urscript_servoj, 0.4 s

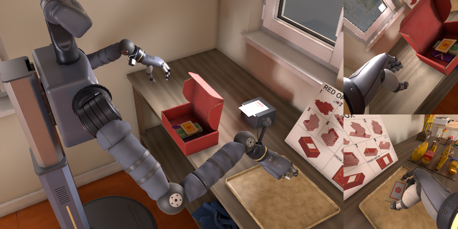R joints 24 40 -15 90 8 -70 96, 639 -450 865, 52 16 -84, 32 -95 2, 53, tips 16 -2 124, 15 88 125, 6 43 64, -10 41 57, -21 41 52. L joints 9 50 -11 134 43 -73 20, 461 227 934, 16 -6 -99, -91 37 -17, 44, tips 15 -17 125, 21 -76 126, 4 -76 125, -12 -77 122, -28 -79 109. Torso joints 686. Base. Camera -63 -1022 1808, 33 71 -63, 89 -45 -5
servoj([0.4140, 0.6980, -0.2593, 1.5664, 0.1313, -1.2224, 1.6773]) # right
rq_move(115) # right
set_thumb([0.016, -0.002, 0.124]) # right
set_index([0.015, 0.088, 0.125]) # right
set_middle([0.006, 0.043, 0.064]) # right
set_ring([-0.010, 0.041, 0.057]) # right
set_little([-0.021, 0.041, 0.052]) # right
servoj([0.1656, 0.8674, -0.1934, 2.3344, 0.7537, -1.2719, 0.3558]) # left
rq_move(138) # left
set_thumb([0.015, -0.017, 0.125]) # left
set_index([0.021, -0.076, 0.126]) # left
set_middle([0.004, -0.076, 0.125]) # left
set_ring([-0.012, -0.077, 0.122]) # left
set_little([-0.028, -0.079, 0.109]) # left
set_torso([0.686])
set_base([0.000, 0.000, 0.0000])

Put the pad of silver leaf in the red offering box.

servoj([0.1725, 0.8462, -0.2714, 1.9236, 0.3524, -1.0954, 1.5357]) # right
rq_move(155) # right
set_thumb([0.016, 0.010, 0.125]) # right
set_index([0.016, 0.076, 0.125]) # right
set_middle([0.006, 0.044, 0.063]) # right
set_ring([-0.011, 0.042, 0.057]) # right
set_little([-0.022, 0.042, 0.051]) # right
servoj([0.1647, 0.8675, -0.1931, 2.3349, 0.7526, -1.2714, 0.3559]) # left
rq_move(137) # left
set_index([0.021, -0.077, 0.126]) # left
set_base([0.000, 0.000, -0.0002])
